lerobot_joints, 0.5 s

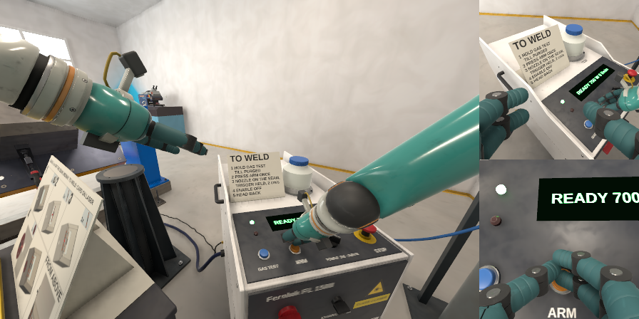R joints 88 43 -118 92 -152 35 12, 541 -150 712, 52 13 -84, 24 -97 -1, 0, tips 0 -7 145, 12 2 146, -12 3 146. L joints 35 41 -21 134 -145 71 -65, 480 95 989, 70 -49 -52, -57 -82 0, 53, tips 0 32 145, 12 -38 146, -12 -37 147. Torso joints 473. Base. Head 0 20. Camera 201 0 1065, 94 0 -34, 0 -100 0
{"right_j1.pos": 87.5, "right_j2.pos": 43.2, "right_j3.pos": -117.7, "right_j4.pos": 92.4, "right_j5.pos": -151.8, "right_j6.pos": 35.4, "right_j7.pos": 11.7, "right_grip.pos": 0, "right_thumb_x.pos": 0.0, "right_thumb_y.pos": -6.7, "right_thumb_z.pos": 144.5, "right_index_x.pos": 11.5, "right_index_y.pos": 2.1, "right_index_z.pos": 146.1, "right_middle_x.pos": -11.5, "right_middle_y.pos": 2.7, "right_middle_z.pos": 146.2, "left_j1.pos": 34.9, "left_j2.pos": 41.3, "left_j3.pos": -21.3, "left_j4.pos": 134.1, "left_j5.pos": -145.0, "left_j6.pos": 71.3, "left_j7.pos": -65.2, "left_grip.pos": 42, "left_thumb_x.pos": 0.0, "left_thumb_y.pos": 32.4, "left_thumb_z.pos": 145.3, "left_index_x.pos": 11.5, "left_index_y.pos": -37.8, "left_index_z.pos": 146.5, "left_middle_x.pos": -11.5, "left_middle_y.pos": -37.4, "left_middle_z.pos": 146.9, "t1.pos": 472.6, "forward.pos": 0.0, "left.pos": 0.0, "turn_left.pos": 0.0, "pan.pos": -0.1, "tilt.pos": 19.9}

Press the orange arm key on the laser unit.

{"right_j1.pos": 85.6, "right_j2.pos": 42.2, "right_j3.pos": -117.2, "right_j4.pos": 90.3, "right_j5.pos": -153.0, "right_j6.pos": 34.9, "right_j7.pos": 11.8, "right_grip.pos": 0, "right_thumb_x.pos": 0.0, "right_thumb_y.pos": -6.1, "right_thumb_z.pos": 144.2, "right_index_x.pos": 11.5, "right_index_y.pos": 1.4, "right_index_z.pos": 145.1, "right_middle_x.pos": -11.5, "right_middle_y.pos": 1.4, "right_middle_z.pos": 145.1, "left_j1.pos": 34.9, "left_j2.pos": 41.3, "left_j3.pos": -21.2, "left_j4.pos": 133.9, "left_j5.pos": -145.0, "left_j6.pos": 71.3, "left_j7.pos": -65.2, "left_grip.pos": 42, "left_thumb_x.pos": 0.0, "left_thumb_y.pos": 32.0, "left_thumb_z.pos": 146.1, "left_index_x.pos": 11.5, "left_index_y.pos": -37.8, "left_index_z.pos": 146.7, "left_middle_x.pos": -11.5, "left_middle_y.pos": -37.3, "left_middle_z.pos": 146.9, "t1.pos": 472.5, "forward.pos": -0.2, "left.pos": 0.2, "turn_left.pos": 0.0, "pan.pos": -0.1, "tilt.pos": 19.9}
